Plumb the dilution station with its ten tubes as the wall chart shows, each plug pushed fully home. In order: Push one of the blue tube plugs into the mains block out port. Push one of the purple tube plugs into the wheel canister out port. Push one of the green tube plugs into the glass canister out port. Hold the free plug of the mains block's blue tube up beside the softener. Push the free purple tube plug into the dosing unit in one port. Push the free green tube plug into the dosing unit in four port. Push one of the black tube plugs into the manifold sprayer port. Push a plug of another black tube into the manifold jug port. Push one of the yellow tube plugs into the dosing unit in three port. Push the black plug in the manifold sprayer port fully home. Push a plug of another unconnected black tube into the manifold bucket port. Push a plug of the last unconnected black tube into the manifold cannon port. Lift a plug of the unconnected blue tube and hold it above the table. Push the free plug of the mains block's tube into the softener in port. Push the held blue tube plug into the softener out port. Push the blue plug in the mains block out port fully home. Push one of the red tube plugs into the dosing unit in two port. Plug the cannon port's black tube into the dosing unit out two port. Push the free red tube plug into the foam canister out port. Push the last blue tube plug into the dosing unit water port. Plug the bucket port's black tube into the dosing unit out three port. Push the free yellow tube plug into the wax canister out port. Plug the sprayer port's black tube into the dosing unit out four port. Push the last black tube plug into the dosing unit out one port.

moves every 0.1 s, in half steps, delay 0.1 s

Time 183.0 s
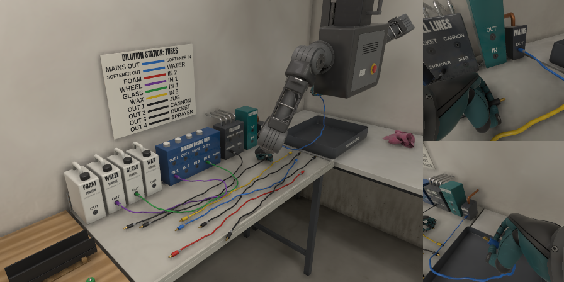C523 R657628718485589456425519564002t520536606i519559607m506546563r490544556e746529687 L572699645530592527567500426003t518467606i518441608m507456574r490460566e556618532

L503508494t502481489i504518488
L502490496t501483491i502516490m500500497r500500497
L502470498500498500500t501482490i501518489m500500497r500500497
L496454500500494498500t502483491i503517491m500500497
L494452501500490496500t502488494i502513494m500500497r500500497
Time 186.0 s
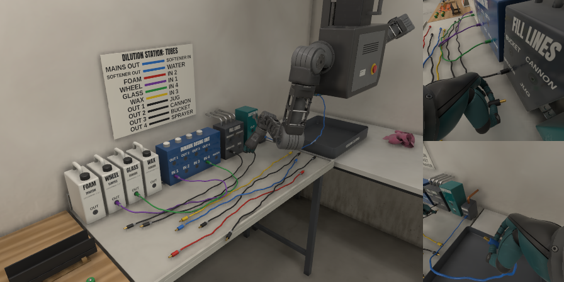C523 R658628718485589456425519564002t520536606i518559608m506546563r490544556e746529687 L548687653496588548567466566002t518466606i520442608m507455562r490457555e579629556

L476514521
L486508516500498500500
hold
hold
hold
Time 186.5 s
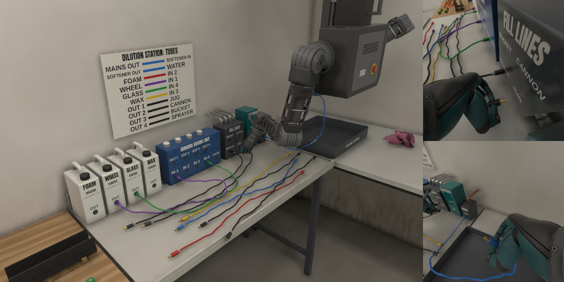C523 R658628718485589456425519564002t520536606i518559608m506546563r490544556e746529687 L544689657495588548563466569002t518466606i520443608m507455562r490457555e579629563

hold
hold
hold
L491500509500496502500t503492496
L484502516502494504500
L482502520502494504500
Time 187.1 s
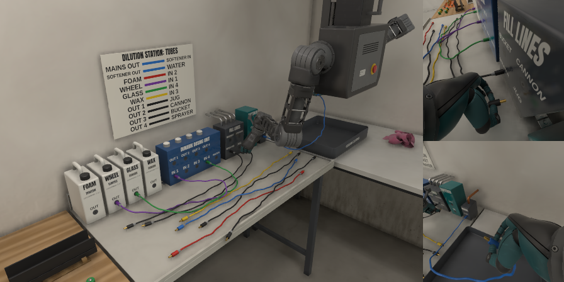C523 R658628718485589456425519564002t520536606i518559608m506546563r490544556e746529687 L543689657494588548563466570002t518466606i520443608m507455562r490457555e579628563

L488502515502496502500
L487500513
L489500511
hold
Lt503489495i501510493
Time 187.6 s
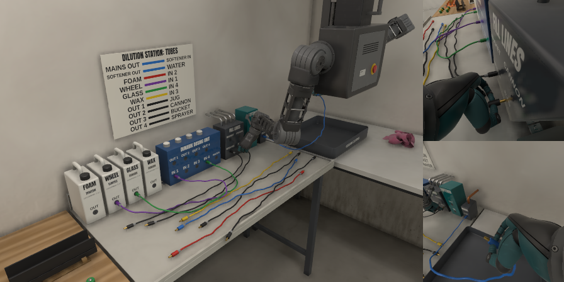C523 R658628718485589456425519564002t520536606i518559608m506546563r490544556e746529687 L540690661491587549562466571002t518466606i520443608m507455562r490457555e578628568

Lt503487494i501512492
L494498505t504485492i502514491
Lt504483491i501516489
Lt505481489i499518487
Lt505480488
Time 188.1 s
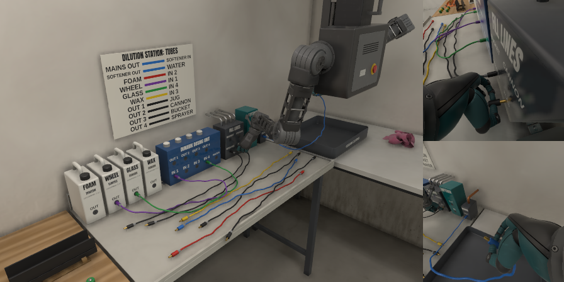C523 R658628718485589456425519564002t520536606i518559608m506546563r490544556e746529687 L539690661491587549562466571001t518465606i521443607m507455562r490457555e578628568

Li503517488
Li503517489
L496496500
L494490505
L491486511500498500500
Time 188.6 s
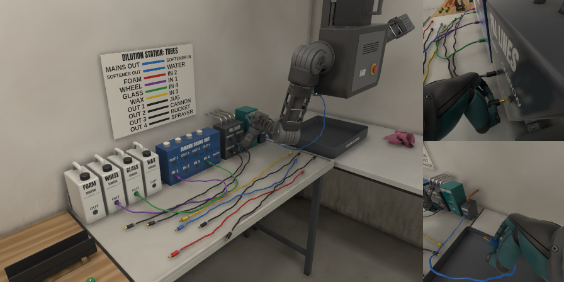C523 R658628718485589456425519564002t520536606i518559608m506546563r490544556e746529687 L539689662491587549562466571001t518465606i519443607m507455562r490457555e578628568

L488486515
L484490518
L484492518t503479487i504520487
L482492520
L482490520
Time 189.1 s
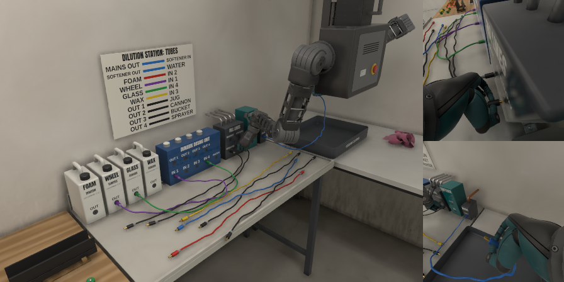C523 R658629718485589456425519564002t520536606i518559608m506546563r490544556e746529687 L538688663491587548561466572001t517465606i519442608m507455562r490457555e577627571

L482490522
L482488522
L484488520
hold
hold
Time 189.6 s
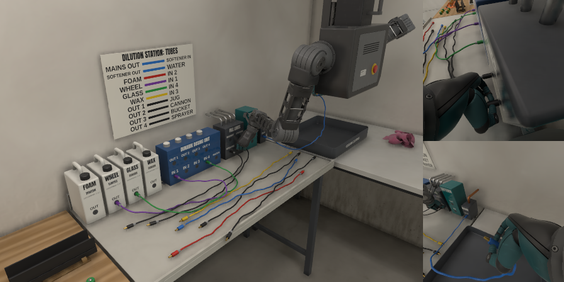C523 R658629718485589456425519564002t520536606i518559608m506546563r490544556e746529687 L537688664491587548561466572001t515464606i518442608m507455562r490457555e576627572

hold
hold
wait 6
L491492511t503488494i503512493
L498496502t500499500i500502500
L502490496t500502500i499499500
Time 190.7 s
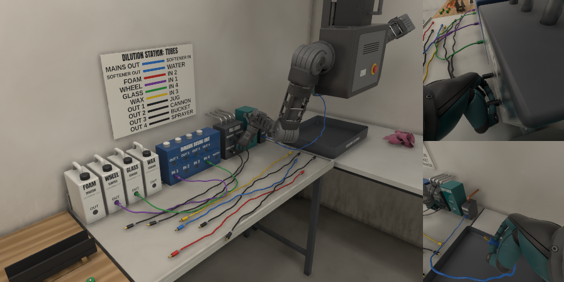C523 R658629718485589456425519564001t520536606i518559608m506546563r490544556e746529687 L537688664491587549561466572001t515464606i522442609m507455562r490457555e577627572

L505482489t500501500e496502480
L513470476500504500500t500503500i498498499
Rt500509496i502490494 L523460469500508502500t500505501i499496499
L535460474498518504500t501505501i499494499m500501505r500502505
L546466483499528506500t502504500m500502507r500501505
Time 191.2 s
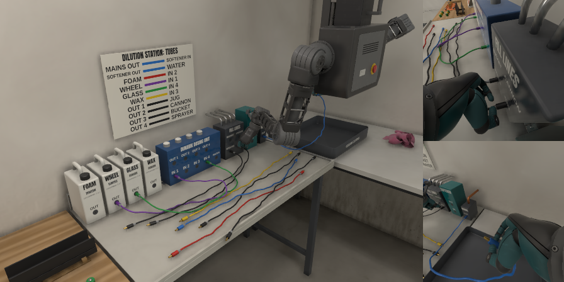C523 R658628718485589456425519564001t520536606i518559608m506546563r490544556e746529687 L539682660491586550563466570005t515467606i518439608m507455562r490457555e577628565

L549478492499534508500i500498500m500502508r500501505
L550492494499536508500m500500506r500501506e480496462
L548500499501536508500t501500500m500499505e472494465
L544500499501536508500r500501504e478496468
L548500499499538508500e487496471
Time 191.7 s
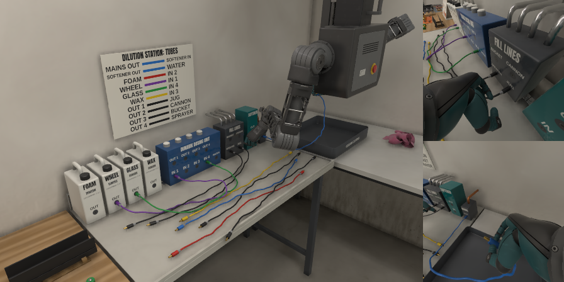C523 R657628718485589456425519564001t520536606i518559608m506546563r490544556e746529687 L554677657501586550585472545011t517471606i518435608m507456573r490460565e574628554

L550500496499538508500e487496471
L548500499501538508500e487494473
L548500499501536508500e487494477
L548498499501536510500
L548500499499538510500
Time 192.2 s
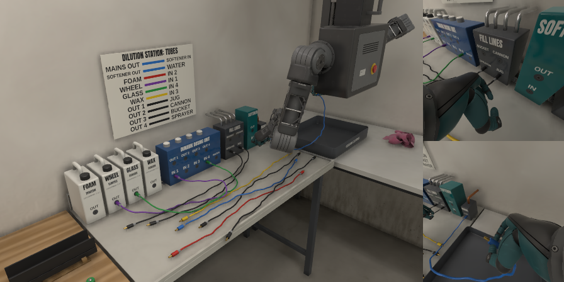C523 R658628718485589456425519564001t520536606i518559608m506546563r490544556e746529687 L567677656511587548597480514011t517471606i518435608m507456574r490460566e571627547

L548500499499538508500
L548498499501538508500
L548500499501536508500
L550500498499536508500e479494494
L548500501499538508500
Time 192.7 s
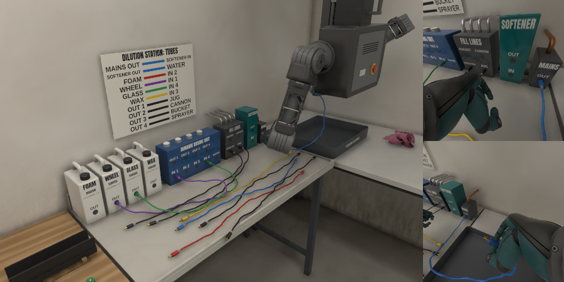C523 R658628718485589456425519564001t520536606i518559608m506546563r490544556e746529687 L579677655518588543598488484011t517471606i518435608m507456574r490460566e567625543

L546502501501538508500
L548510497501536508500
L548518499499534508500
L544526499499532506500
L542530499501532506500
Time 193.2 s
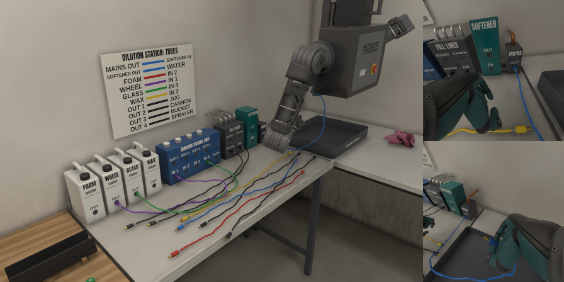C523 R658628718485589456425519564001t520536606i518559608m506546563r490544556e746529687 L594680654525591534586496450011t517471606i518435608m507456574r490460566e564624543

L542538497501530506500
L538540500501528506500e494500515
L532534500500524504500
L520524500500516504500
L512512497498508502500
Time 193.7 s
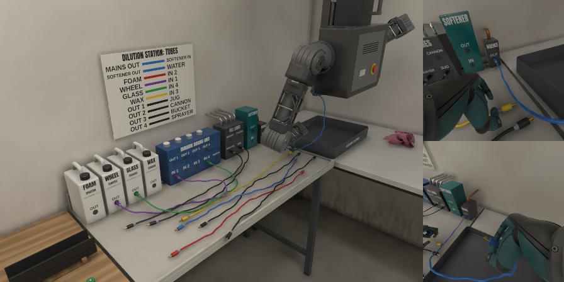C523 R658628718485589456425519564001t520536606i518559608m506546563r490544556e746529687 L603689654528592528571500430011t517471606i518435608m507456574r490460566e562624546

L504504500
hold
hold
hold
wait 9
L507506511502498498500
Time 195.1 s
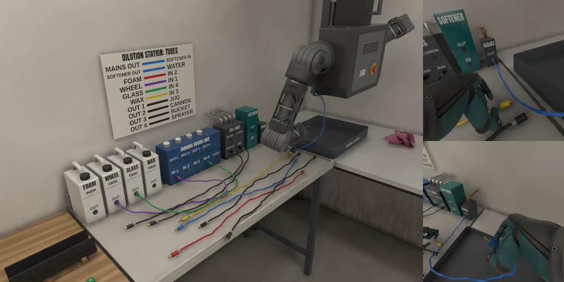C523 R658628718485589456425519564001t520536606i518559608m506546563r490544556e746529687 L604690653528592527570500429011t517471606i518435608m507456574r490460566e563624546

L512516521
L515524526502496498500
L513526527
L504526520500494500500
L495526513500494500500
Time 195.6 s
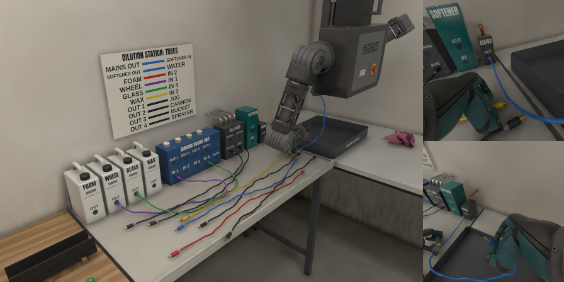C523 R658628718485589456425519564001t520536606i518559608m506546563r490544556e746529687 L607695658528592529572500430011t517471606i518435608m507456574r490460566e567626551

L494524505
L496520502e501500510
L500514500
Lt500496501i500504501
L500512498i500504501
